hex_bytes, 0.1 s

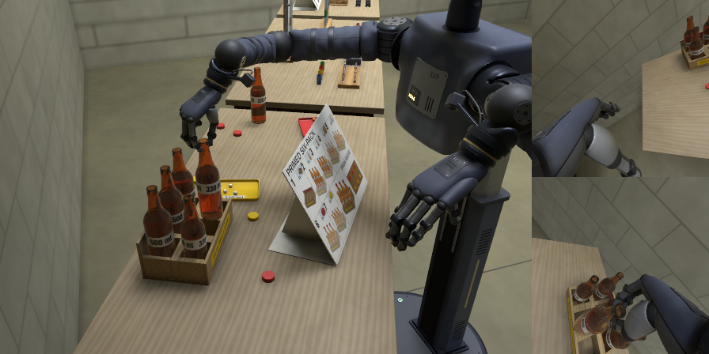R -165 580 1053, 1 100 0, -81 1 -58, 16, tips 15 28 124, 24 60 126, 6 59 125, -10 43 56, -22 41 51. L 248 504 626, 0 100 0, 94 0 34, 96, tips 15 12 123, 21 -106 124, 4 -106 125, -13 -107 122, -28 -104 102. Base. Camera 903, -1 54 84, 100 2 0

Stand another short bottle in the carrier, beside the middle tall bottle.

8138418178008047D0FC4800800800800800800800800800800800800800800800800800800800800800000800800800800800800800800800800800800800800800800800800
